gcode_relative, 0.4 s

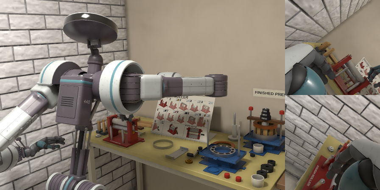R 443 86 181, 1 -1 -100, 18 98 0, 30, tips 21 32 153, 34 82 155, 9 83 155. L 134 370 82, 46 -89 -4, -89 -46 -3, 60, tips 21 -18 153, 30 -98 155, 6 -98 154. Base. Camera -933 -864 675, 84 50 -20, 51 -86 -5

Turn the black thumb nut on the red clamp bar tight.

T1 G91 G1 X41.2 Y10.5 Z0.1 A0.0 B0.0 C0.0 S28.3
T1 M100 (middle) -0.2 -0.9 -0.6
M100 (base) -0.3 0.2 0.0
